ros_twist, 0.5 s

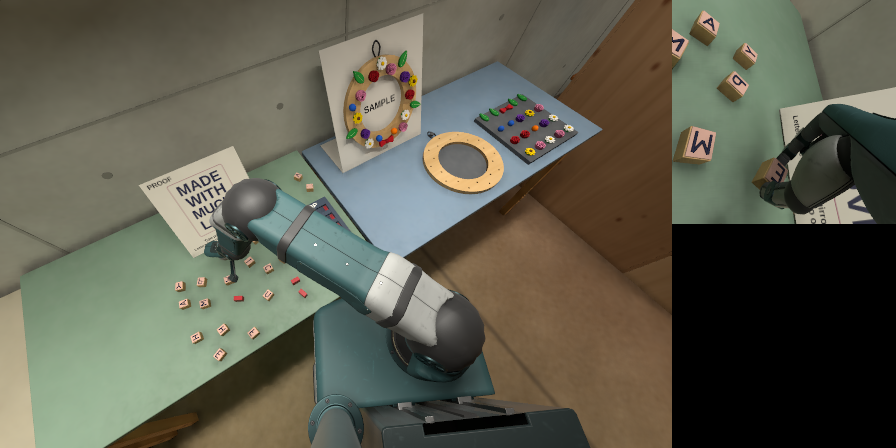R 410 510 50, 25 -7 -97, 28 96 1, 12, tips 15 27 124, 15 64 125, 7 45 63. Base. Camera 5 168 945, 48 -4 -87, -8 -100 0

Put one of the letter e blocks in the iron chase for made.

twist: {linear: {x: 0.145, y: -0.198, z: 0.034}, angular: {x: 0.15, y: 0.09, z: -0.61}}
gripper: {position: 0.000}
thumb: {thumb_x: 0.000, thumb_y: 0.000, thumb_z: 0.000}
index: {index_x: 0.000, index_y: 0.000, index_z: 0.000}
middle: {middle_x: 0.000, middle_y: 0.000, middle_z: 0.000}
cmd_vel: {linear: {x: 0.000, y: 0.000}, angular: {z: 0.000}}
